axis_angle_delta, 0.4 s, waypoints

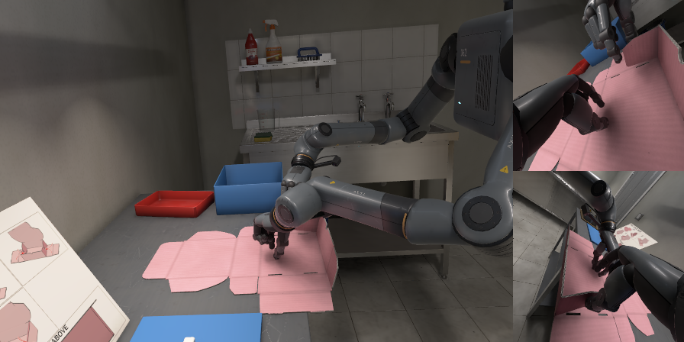R 512 -118 74, 10 29 -95, 30 90 31, 36, tips 16 10 124, 27 81 125, 6 44 75, -13 40 67. L 575 -9 25, 15 -22 -96, -53 80 -26, 10, tips 18 -28 124, 25 -65 125, 6 -43 75, -13 -41 67. Base. Camera 475 931 469, 13 -96 -25, -99 -11 -7

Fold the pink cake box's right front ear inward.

right position: -2.5 4.4 -1.9; rotation: -0.25 0.13 0.96 7.0; gripper: 3.3; thumb: 0.0 0.3 0.0; index: 0.0 0.1 0.0; middle: 0.0 0.0 0.1; ring: 0.0 0.0 0.1
left position: -0.3 0.3 -2.1; rotation: 0.25 0.96 0.12 0.8; gripper: 3.0; thumb: -0.1 2.1 0.2; index: 0.0 0.0 0.0; middle: 0.0 0.0 0.0; ring: 0.0 0.0 0.0
base: 0.0 0.0 0.0
